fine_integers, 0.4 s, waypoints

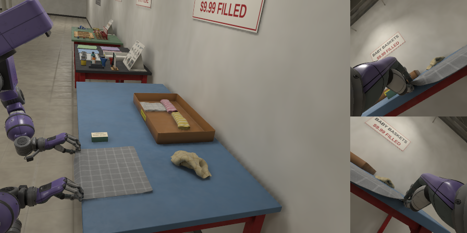R 387 -144 12, 82 0 -57, 57 0 82, 0, tips 16 40 123, 21 54 125, 4 55 125, -13 52 122. L 385 190 12, 82 0 -57, -57 0 -82, 5, tips 16 -37 125, 21 -57 125, 4 -56 125, -13 -53 122. Base. Camera 373 -1010 694, 34 86 -37, 94 -32 12
38690,-14379,1211,16377,16468,8559,0,1564,3994,12346,2132,5376,12520,416,5464,12468,-1264,5173,12187,38471,18990,1201,-16442,16414,-8514,468,1550,-3661,12451,2111,-5655,12529,364,-5602,12513,-1296,-5339,12170,0,0,0

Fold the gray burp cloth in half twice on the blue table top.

38676,-14382,1231,16437,16518,8507,191,1464,3494,12446,2132,5576,12520,416,4789,12532,-1268,4740,12121,38502,18993,1242,-16504,16365,-8574,0,1532,-4479,12480,2119,-4799,12564,359,-4815,12538,-1299,-4695,12175,-56,5,0
